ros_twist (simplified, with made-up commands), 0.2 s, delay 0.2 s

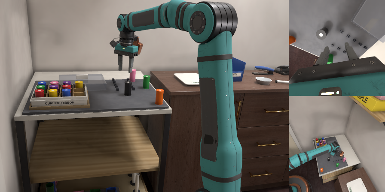R 760 33 127, 0 1 -100, 86 51 0, 50. Camera -419 592 481, 81 -47 -35, -48 -88 6

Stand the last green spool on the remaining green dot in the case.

twist: {linear: {x: -0.003, y: -0.186, z: -0.024}, angular: {x: 0.00, y: 0.00, z: 0.00}}
gripper: {position: 0.050}
